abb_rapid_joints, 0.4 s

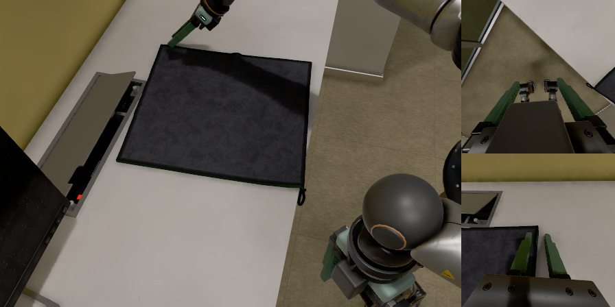R joints 79 87 -121 39 -20 28 -36, 348 -838 27, 58 -38 -72, -67 -73 -15, 26. L joints 105 1 -89 64 103 -98 65, 473 -31 213, 0 0 -100, 0 -100 0, 80. Torso joints 243. Camera 708 74 798, -30 -53 -79, -86 50 0
T_ROB_R: MoveAbsJ [79.3,86.6,-121.4,38.6,-20.0,27.6,-36.1], vmax, fine, tool0;
T_ROB_R: g_MoveTo 26.1;
T_ROB_L: MoveAbsJ [105.4,0.6,-88.9,64.0,103.4,-97.8,64.5], vmax, fine, tool0;
T_ROB_L: g_MoveTo 80.0;
Set_torso [242.7];

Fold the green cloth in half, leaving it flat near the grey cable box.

T_ROB_R: MoveAbsJ [88.9,91.8,-114.0,41.8,-50.1,37.6,-19.9], vmax, fine, tool0;
T_ROB_L: MoveAbsJ [105.4,0.5,-88.9,63.9,103.4,-97.8,64.5], vmax, fine, tool0;
